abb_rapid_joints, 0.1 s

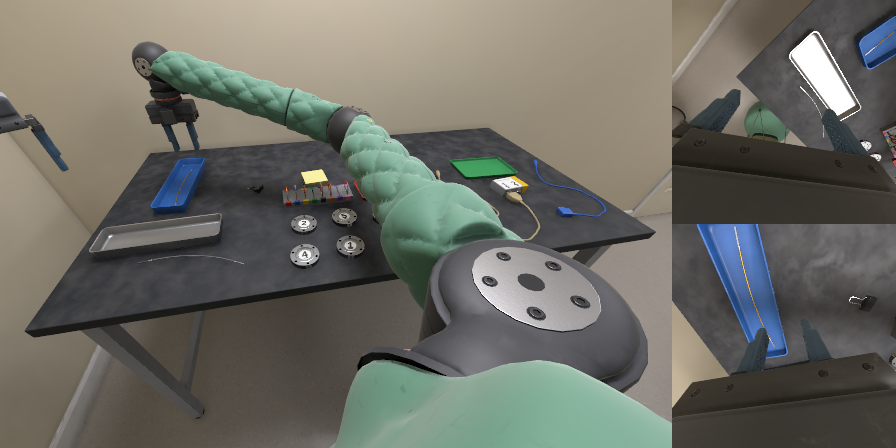R joints 83 41 -68 77 81 -105 73, 933 -339 146, -1 0 -100, -63 -78 0, 44. L joints 105 25 -89 93 -77 96 -112, 789 -10 249, 0 0 -100, 0 -100 0, 110. Torso joints 544. Camera 120 -67 491, 49 -57 -66, -76 -66 1
T_ROB_R: MoveAbsJ [83.3,41.2,-68.2,77.0,80.6,-105.5,72.5], vmax, fine, tool0;
T_ROB_R: g_MoveTo 44.1;
T_ROB_L: MoveAbsJ [104.5,25.2,-89.0,92.7,-77.0,96.4,-111.6], vmax, fine, tool0;
T_ROB_L: g_MoveTo 110.0;
Set_torso [543.7];

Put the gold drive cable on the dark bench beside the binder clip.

T_ROB_R: MoveAbsJ [84.6,36.6,-69.6,70.6,79.7,-104.4,71.3], vmax, fine, tool0;
